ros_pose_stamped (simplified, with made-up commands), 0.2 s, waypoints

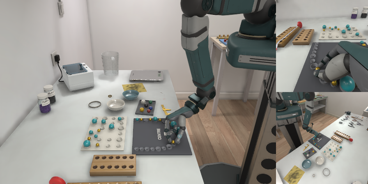R 295 352 27, -12 68 -72, 99 13 -4, 1, tips 16 36 124, 16 60 125, 7 44 67. Camera 172 1036 570, 33 -83 -44, -93 -36 -1
pose: {position: {x: 0.2949, y: 0.3521, z: 0.0275}, orientation: {x: -0.618, y: -0.692, z: -0.232, w: 0.294}}
gripper: {position: 0.0011}
thumb: {thumb_x: 0.0163, thumb_y: 0.0358, thumb_z: 0.1242}
index: {index_x: 0.0156, index_y: 0.0597, index_z: 0.1253}
middle: {middle_x: 0.0067, middle_y: 0.0441, middle_z: 0.0667}

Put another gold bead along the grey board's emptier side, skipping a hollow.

pose: {position: {x: 0.2934, y: 0.3524, z: 0.0241}, orientation: {x: -0.616, y: -0.694, z: -0.232, w: 0.293}}
gripper: {position: 0.0002}
thumb: {thumb_x: 0.0170, thumb_y: 0.0403, thumb_z: 0.1230}
index: {index_x: 0.0165, index_y: 0.0558, index_z: 0.1237}
middle: {middle_x: 0.0066, middle_y: 0.0441, middle_z: 0.0665}
